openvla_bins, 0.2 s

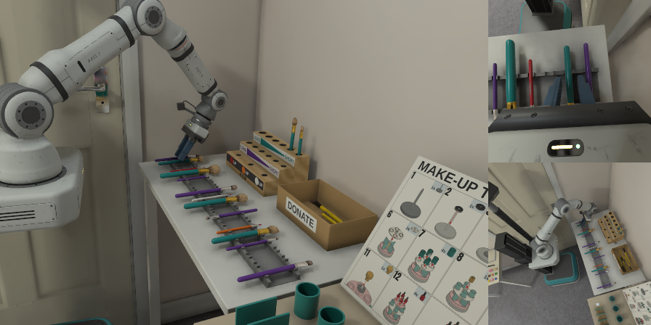R -216 -25 1420, -52 85 6, -42 -32 85, 27. Camera 522, 4 -94 -35

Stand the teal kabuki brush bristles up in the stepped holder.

128 138 132 128 128 128 62
